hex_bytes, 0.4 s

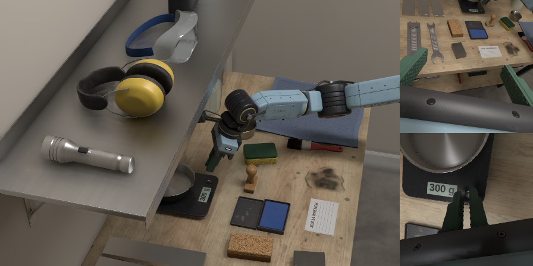R 18 1199 1405, -39 92 -5, -9 2 100, 10. L 459 975 960, -70 49 52, 58 -4 81, 110. Camera 1278, -1 61 79, 100 1 0

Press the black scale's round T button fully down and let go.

6F07FC3D57EB89F7F6587800800800800800800000
